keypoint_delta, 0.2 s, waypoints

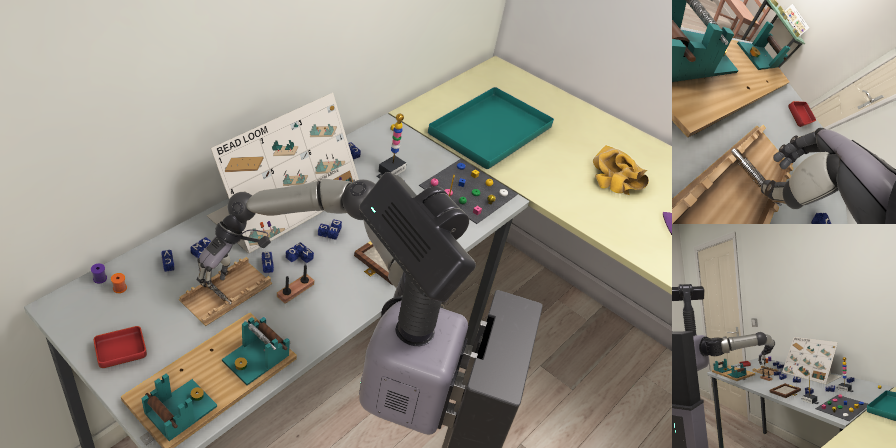R -204 1348 1220, 0 100 0, -72 0 -70, 25, tips 13 20 105, 20 58 106, 6 58 105, -8 34 55. Base. Camera 2210, 4 68 73, 100 -7 0

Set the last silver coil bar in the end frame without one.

R501505500t500501500i500500500m500500500r500500499
